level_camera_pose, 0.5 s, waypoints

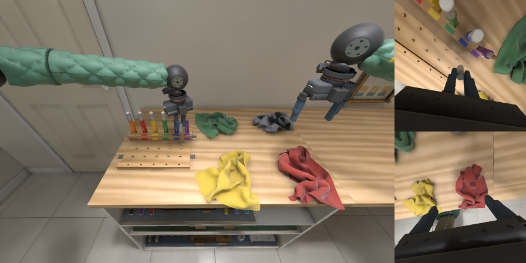R 382 272 402, 0 100 0, 100 0 3, 110. L -76 390 516, 0 100 0, 87 0 49, 17. Base. Camera 532, 0 64 77, 100 0 0
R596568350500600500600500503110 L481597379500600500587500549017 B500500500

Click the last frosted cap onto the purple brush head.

R596568351 L486582396500600500587500548000
